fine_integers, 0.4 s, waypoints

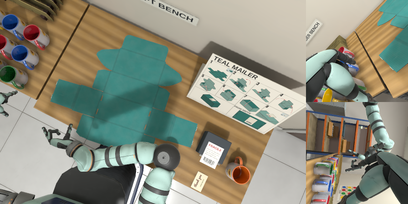R 351 187 216, 65 55 -53, -40 83 38, 61, tips 13 -11 103, 13 89 104, 5 37 62. L 383 410 204, 0 0 -100, -100 0 0, 61, tips 13 11 103, 13 -89 104, 5 -37 63. Base. Camera 478 -181 1090, 10 4 -99, 31 -95 -1
35107,18723,21629,-2608,21895,6804,6078,1274,-1061,10322,1325,8886,10392,523,3668,6239,38275,40951,20407,22179,-22209,1,6095,1275,1062,10321,1324,-8898,10388,532,-3686,6283,0,0,0

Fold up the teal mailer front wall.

34492,14029,14185,7149,27296,4611,6076,1258,-1031,10331,1384,8896,10429,531,3693,6275,38318,40962,20388,22185,-22218,-3,6073,1269,1030,10332,1352,-8901,10425,534,-3685,6272,-30,-9,6
